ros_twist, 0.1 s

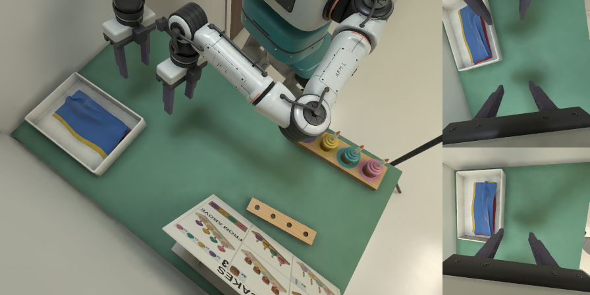R 532 -106 928, 22 -3 -97, -95 -22 -21, 70. L 490 69 926, 22 -4 -97, -95 -22 -21, 70. Base. Camera 633 460 1590, -22 -29 -93, -81 59 0

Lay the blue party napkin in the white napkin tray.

finished: true
